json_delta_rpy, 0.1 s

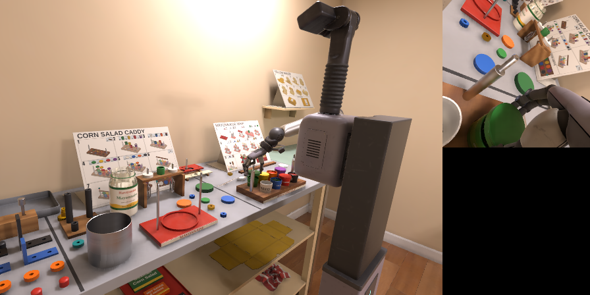R 393 -86 949, 0 0 -100, 56 83 0, 52, tips 13 6 105, 20 71 105, 5 71 105, -8 36 47. Base. Camera -291 806 1317, 69 -68 -23, -69 -72 6

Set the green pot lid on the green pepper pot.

{"arm": {"grip": 0.47}}
